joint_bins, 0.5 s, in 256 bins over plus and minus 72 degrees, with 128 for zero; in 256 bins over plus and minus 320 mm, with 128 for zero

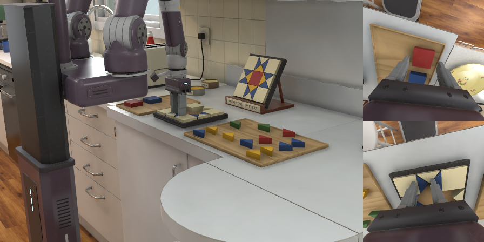R joints -32 29 39 96 1 16 32, 351 -8 43, -1 0 -100, 2 100 0, 35. L joints 24 26 35 109 2 9 -23, 343 311 58, 1 0 -100, -5 100 -1, 70. Torso joints 841. Base. Camera -617 -1460 499, 54 80 -27, 82 -57 -4

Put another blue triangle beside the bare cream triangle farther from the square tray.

131 122 128 133 128 129 130 110 128 128 128 128 128 128 128 190 128 128 128 128
